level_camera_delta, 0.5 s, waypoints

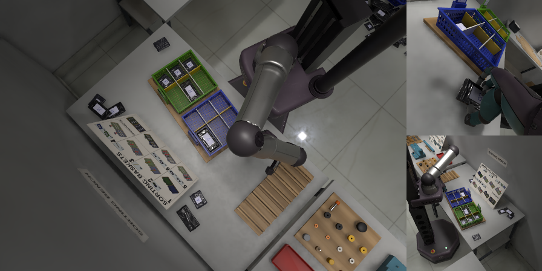R 249 1194 156, 0 100 0, -72 0 69, 31, tips 15 15 109, 16 77 108, 6 45 63, -10 42 56, -22 41 51. Base. Camera 1972, 0 99 16, 100 0 0

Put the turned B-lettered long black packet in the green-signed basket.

R500475500500500500485t501512496i501491498m500500500r500500500l501500500 B499500500
